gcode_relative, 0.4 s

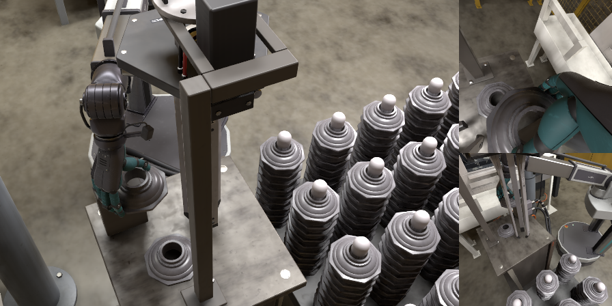R 734 338 224, -36 25 -90, 90 -15 -40, 93, tips 15 -7 123, 21 109 116, 4 107 122, -13 108 117, -28 100 99. Camera 1312 750 1161, -61 -20 -77, -34 94 2

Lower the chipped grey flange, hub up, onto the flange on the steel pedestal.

G91 G1 X35.9 Y58.2 Z-56.3 A0.1 B0.0 C-4.4 S85.4
M100 (ring) -0.5 1.2 -0.1
